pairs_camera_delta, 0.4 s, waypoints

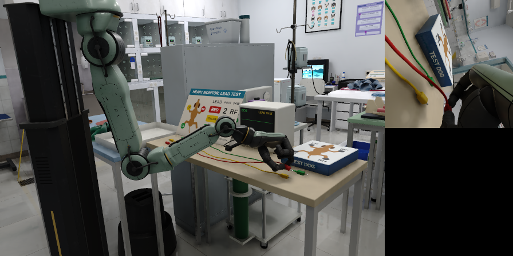R 332 138 970, 51 81 -28, 84 -40 37, 1, tips 22 42 128, 25 68 131, 8 54 75, -14 52 67. Base. Camera 436, -6 -97 -24

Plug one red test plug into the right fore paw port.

position x=+44 y=-21 z=+13 rotation rx=+15.6 ry=+7.9 rz=+2.4 grip=-1 thumb thumb_x=+2 thumb_y=+14 thumb_z=-7 index index_x=+2 index_y=-14 index_z=-8 middle middle_x=+0 middle_y=+0 middle_z=+0 ring ring_x=+0 ring_y=-1 ring_z=+0 | base forward=+0 left=+0 turn_left=+0.0
